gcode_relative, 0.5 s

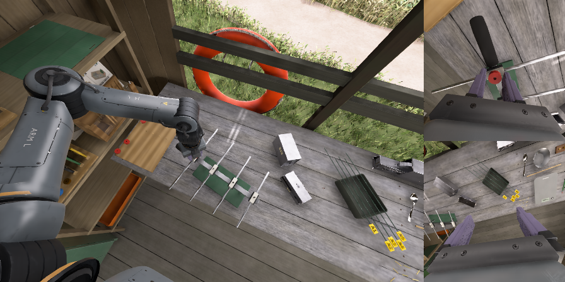R 538 -525 489, 1 1 -100, -10 -100 -1, 94. L 425 198 125, 0 0 -100, 75 -66 0, 36. Base. Camera 217 25 797, 40 18 -90, 40 -91 0

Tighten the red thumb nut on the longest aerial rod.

T2 G91 G1 X0.0 Y0.0 Z0.0 A-0.1 B0.0 C59.9 S36.3
